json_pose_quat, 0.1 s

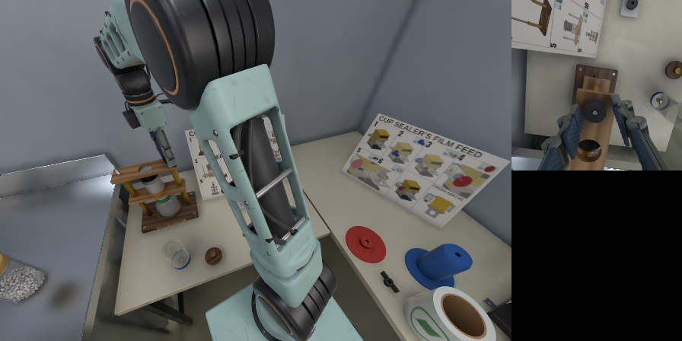R 511 128 285, 0 0 -100, -97 -26 0, 41. Base. Camera -9 96 669, 61 -34 -71, -48 -88 0
{"arm": {"position": [0.511, 0.128, 0.285], "rotation": [0.001, 0.793, -0.609, 0.000], "gripper": 0.041}, "base": [0.000, 0.000, 0.000]}

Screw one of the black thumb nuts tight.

{"arm": {"position": [0.511, 0.129, 0.285], "rotation": [0.000, 0.915, -0.404, 0.000]}}
